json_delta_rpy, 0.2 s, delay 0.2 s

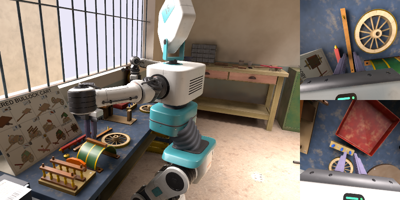R 471 -202 884, 0 0 -100, 48 -88 0, 28. L 320 339 814, 0 0 -100, -100 -10 0, 27. Base. Camera -435 969 1334, 52 -80 -31, -83 -56 4

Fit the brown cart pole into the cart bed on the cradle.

{"left": {"position": {"x": -0.6, "y": -0.4, "z": 4.1}, "grip": 0.00}}
